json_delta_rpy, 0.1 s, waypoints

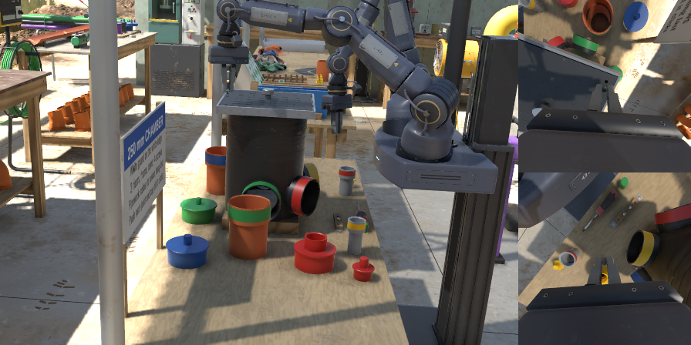R 293 -160 937, -6 10 -99, 66 75 3, 9. L 642 110 1108, 0 0 -100, 96 27 0, 9. Base. Camera 467 1897 1420, 4 -95 -30, -100 -5 4

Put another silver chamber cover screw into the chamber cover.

{"right": {"position": {"x": 31.6, "y": -28.3, "z": 120.0}, "rotation": {"roll": -0.1, "pitch": -0.2, "yaw": 7.6}, "grip": 0.00}, "left": {"grip": 0.00}, "base": {"forward": -0.3, "left": 0.8, "turn_left": 0.1}}
